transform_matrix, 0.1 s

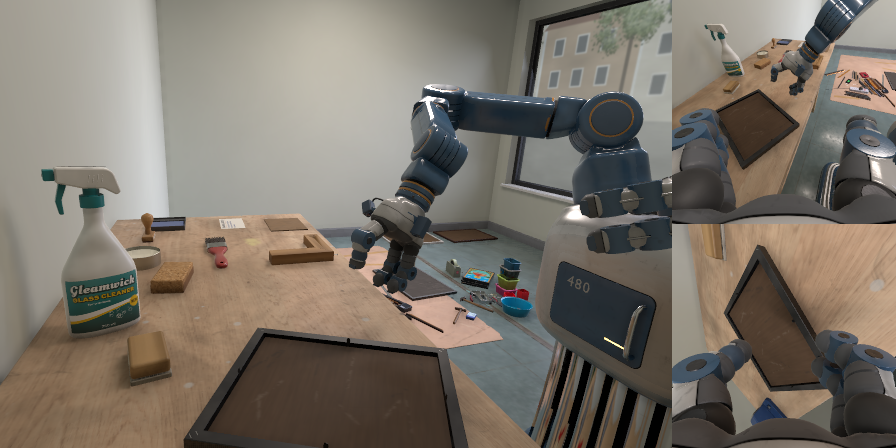R 581 -70 131, 56 21 -81, -76 -28 -59, 59, tips 0 -42 116, 15 39 118, -16 40 117. L 454 210 283, 39 -85 -34, -91 -42 0, 115, tips 0 72 116, 15 -71 117, -15 -71 117. Camera 841 474 357, -32 -91 -25, -95 32 4
right matrix: 0.347 -0.756 0.556 0.581 -0.938 -0.279 0.205 -0.070 0.000 -0.592 -0.806 0.131; gripper: 0.059; thumb: 0.000 -0.042 0.116; index: 0.015 0.039 0.118; middle: -0.016 0.040 0.117
left matrix: 0.142 -0.909 0.392 0.454 -0.314 -0.417 -0.853 0.210 0.939 -0.002 -0.345 0.283; gripper: 0.115; thumb: 0.000 0.072 0.116; index: 0.015 -0.071 0.117; middle: -0.015 -0.071 0.117

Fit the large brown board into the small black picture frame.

right matrix: 0.347 -0.744 0.571 0.562 -0.938 -0.273 0.214 -0.077 -0.003 -0.610 -0.792 0.151; gripper: 0.097; thumb: 0.000 -0.062 0.116; index: 0.015 0.059 0.118; middle: -0.015 0.061 0.117
